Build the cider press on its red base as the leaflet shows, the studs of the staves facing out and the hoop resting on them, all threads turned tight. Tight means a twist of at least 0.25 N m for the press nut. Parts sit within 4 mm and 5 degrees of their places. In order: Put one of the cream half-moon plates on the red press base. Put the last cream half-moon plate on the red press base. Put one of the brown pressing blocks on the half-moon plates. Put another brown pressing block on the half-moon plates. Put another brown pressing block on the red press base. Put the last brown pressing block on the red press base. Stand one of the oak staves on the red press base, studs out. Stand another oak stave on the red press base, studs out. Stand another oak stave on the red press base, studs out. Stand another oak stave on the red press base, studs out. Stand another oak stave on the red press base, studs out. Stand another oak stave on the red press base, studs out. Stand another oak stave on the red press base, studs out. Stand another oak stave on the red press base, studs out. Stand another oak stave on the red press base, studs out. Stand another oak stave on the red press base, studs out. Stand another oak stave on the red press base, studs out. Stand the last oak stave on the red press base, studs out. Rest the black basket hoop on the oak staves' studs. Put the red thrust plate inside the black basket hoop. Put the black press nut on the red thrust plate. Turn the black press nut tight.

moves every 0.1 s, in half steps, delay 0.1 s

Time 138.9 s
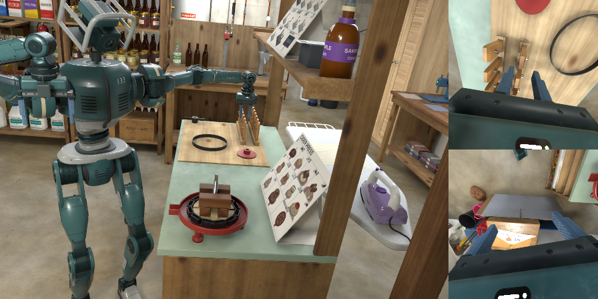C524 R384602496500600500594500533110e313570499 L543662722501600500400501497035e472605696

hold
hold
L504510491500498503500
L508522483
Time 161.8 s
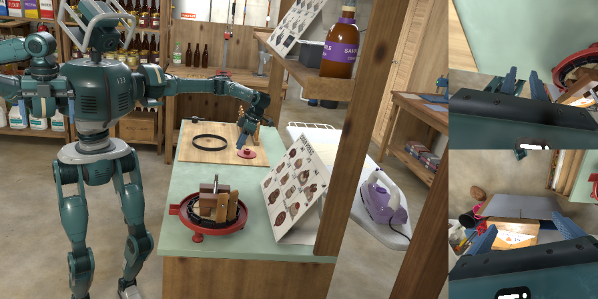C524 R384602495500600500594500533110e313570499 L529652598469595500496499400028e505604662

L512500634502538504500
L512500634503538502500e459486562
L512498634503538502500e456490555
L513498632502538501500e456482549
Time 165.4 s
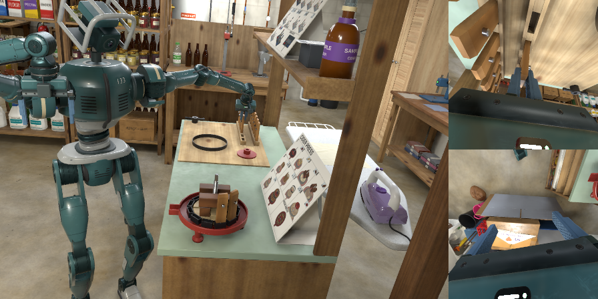C524 R384602496500600500594500533110e313570499 L544674747498590544400500497011e479603692

L500472500
L500442497500498500500
L498414489500496500500
L498402473500490500500e481454508
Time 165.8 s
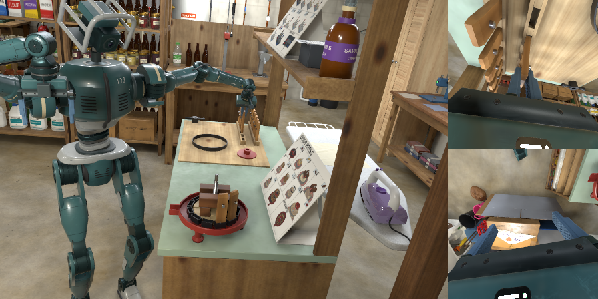C524 R384602496500600500594500533110e313570499 L543666747498590543400500496011e478599692

L495418444500478500500
L492448411500466500500
L488478386499458502500
L486494372499454502500
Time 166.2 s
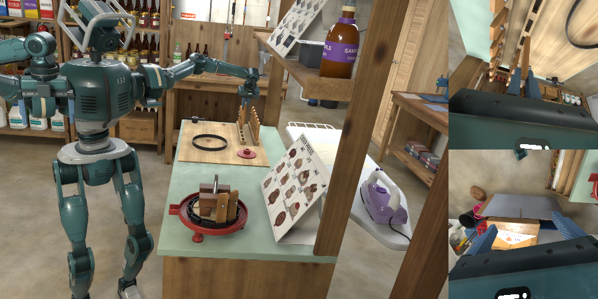C524 R384602496500600500594500533110e313570499 L542651733490590543403500478011e474589693

L487502365499450502500e517496488
L487502365499450502500e521504486
L487502365497450500500e528508483
L485504364499450502500e532516481
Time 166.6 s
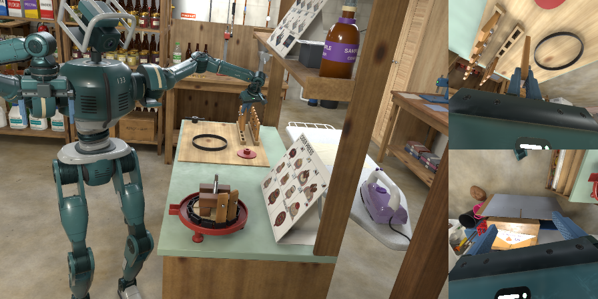C524 R384602496500600500594501533110e313570499 L539650705476590537416500445011e477587691

L485502364499448502500e532508477
L488500363499450502500e536496469
L488502363499450502500e537498468
L487504360499450502500
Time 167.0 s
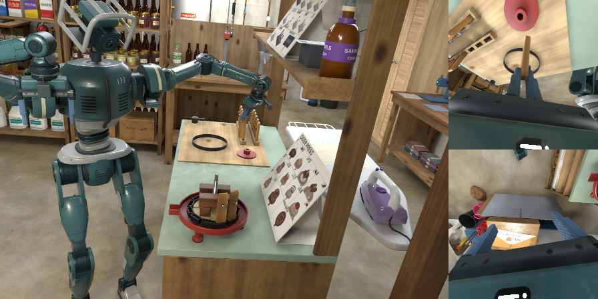C524 R384602496500600500594500533110e313570499 L537650677465590526441500419011e484588686

L487502360497448500500
L488500363499450502500
L489500364499450502500
L491502363499450502500
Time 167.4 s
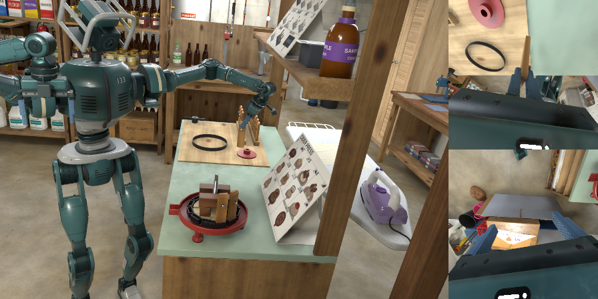C524 R384602496500600500594500533110e313570499 L535650648458590512474500403011e492592680

L491500363499450502500
L491500363499450502500
L491500366498450499500
L491500366500450500500
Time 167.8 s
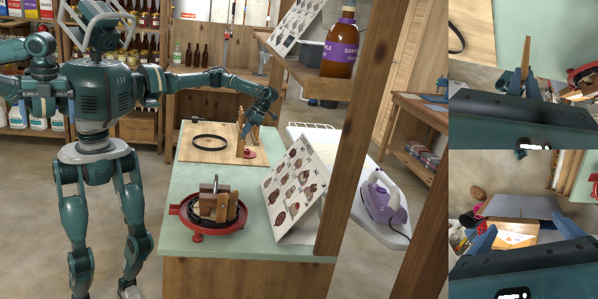C524 R384602496500600500594500533110e313570499 L533650618456590496510500400011e499599672

L492498364499450502500
L494500365499450502500
L495500366500450500500
L495500366500450500500
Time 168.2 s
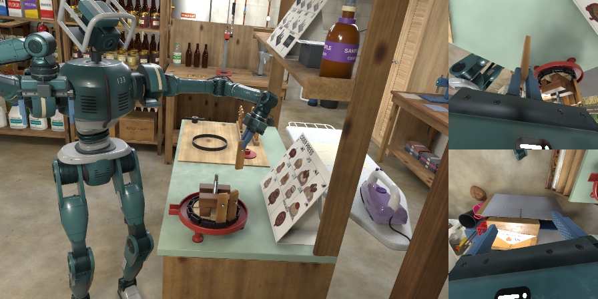C524 R384602496500600500594500533110e313570499 L531650589460590480545500411011e505607661

L495500366498450499500e522524431
L495500366498450499500e519518429
L497500368500452500500
L497500368499452502500
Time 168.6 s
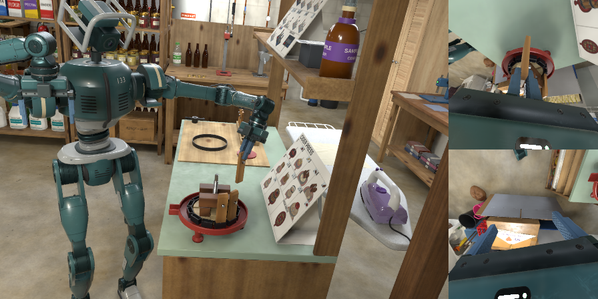C524 R384602496500600500594500533110e313570499 L530650561470590468574500432011e510613646

L497500368499450502500
L497500370500450500500
L499502382500454500500
L499504399498462499500
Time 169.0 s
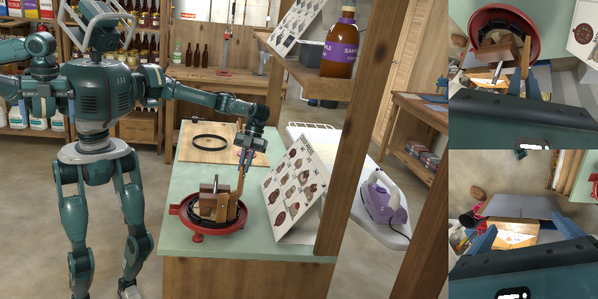C524 R384602496500600500594500533110e313570499 L530649533482590459592501462011e512616627

L501516436500474497500
L501524468501486498500
L503520492
hold
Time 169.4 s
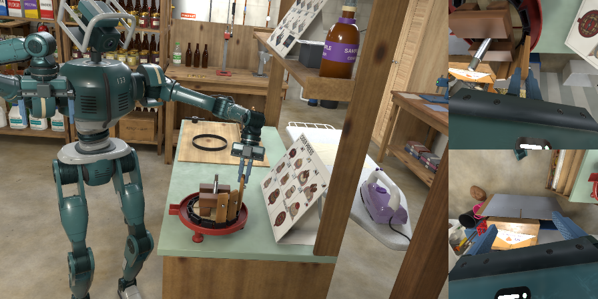C524 R384602496500600500594500533110e313570499 L529653520490590457597500478011e511617615

L502502501
hold
hold
L497504500
L494506501
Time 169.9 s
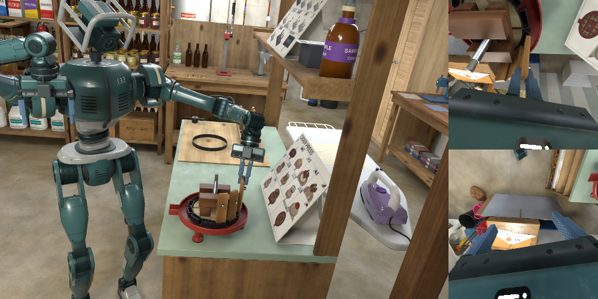C524 R384602495500600500594500533110e313570499 L530653520490590457597500478011e510618614

L493508502501500498500
L493508502
L494510501501500498500
L496510499
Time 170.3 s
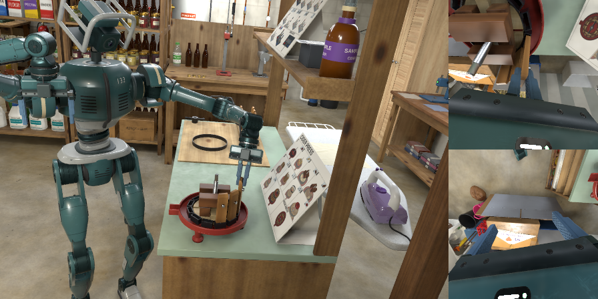C524 R384602496500600500594500533110e313570499 L528655521491590458597499478011e510618615

L497510500
L498510499
L500510500
L500512500
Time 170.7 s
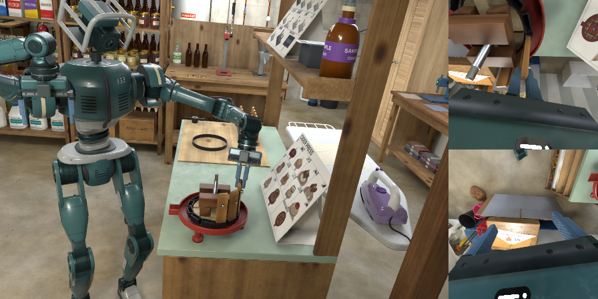C524 R384602496500600500594500533110e313570499 L528657520491590458597499478011e510619615

L500510500
L500510500
L500510500
L500510500
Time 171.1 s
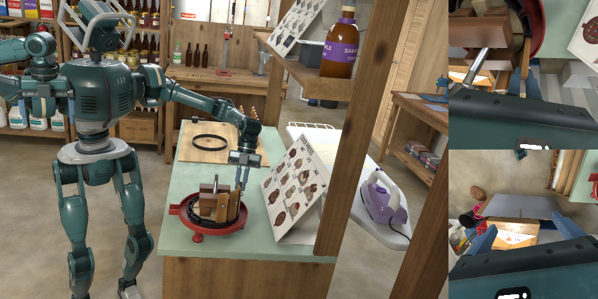C524 R384602496500600500594500533110e313570499 L528660520491590458597499478011e510620615

L500510500
L500510500
L500508500
hold
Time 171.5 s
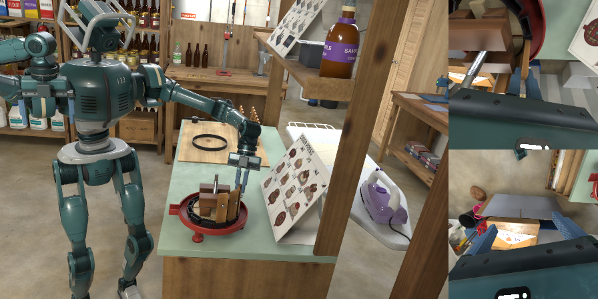C524 R384602496500600500594500533110e313570499 L528661520491590458597499478011e510621615

hold
L500504500500500500513
hold
hold
hold
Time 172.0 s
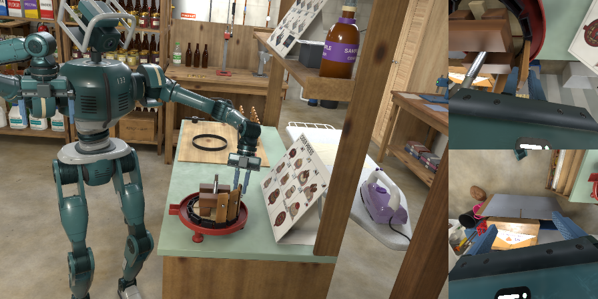C524 R384602495500600500594500533110e313570499 L528662520491590458597499478024e510621616

L500492500
L500468500
L501450506
L502450517503498500500
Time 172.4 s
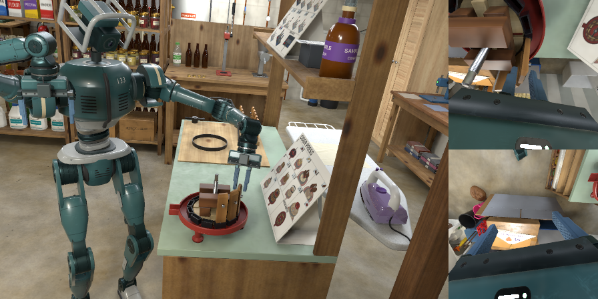C524 R384602495500600500594500533110e313570499 L528658520491590458597499478024e510620615

L502464537
L504482571507498498500
L510496603511496498500
L511502621511496498500
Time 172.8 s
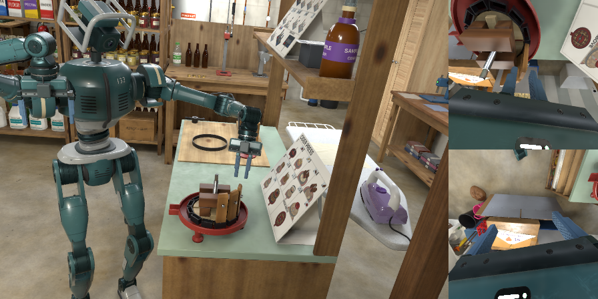C524 R384602495500600500594500533110e313570499 L529651532493592461598498479024e512617622

L511502628513496500503
L511502631514496498500
L511502628514496498500
L511502631514496498500
